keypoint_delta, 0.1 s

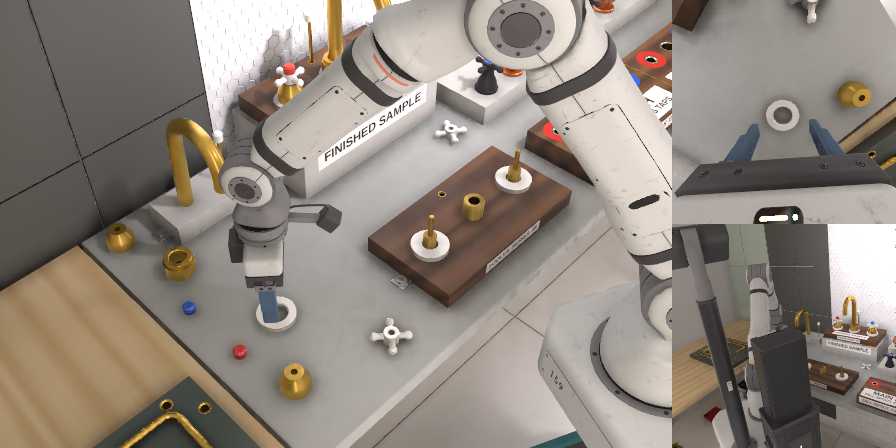R -112 837 693, 0 100 0, 3 0 -100, 72. Base. Camera 894, -2 71 70, 100 3 0

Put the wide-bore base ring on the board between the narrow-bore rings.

R500506501501499499501499499 B500500500
